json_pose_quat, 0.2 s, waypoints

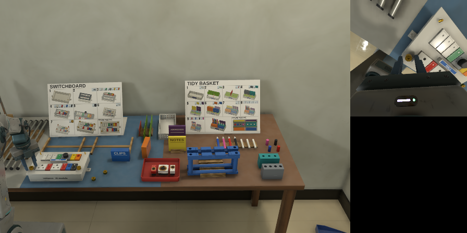R -41 432 76, 0 0 -100, 70 72 0, 32. Base. Camera 727 -670 1064, -6 84 -54, 100 6 -2
{"arm": {"position": [-0.041, 0.432, 0.076], "rotation": [0.002, 0.376, 0.927, 0.000], "gripper": 0.032}, "base": [0.000, 0.000, 0.000]}

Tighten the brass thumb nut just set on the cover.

{"arm": {"rotation": [0.001, 0.102, 0.995, 0.001]}}
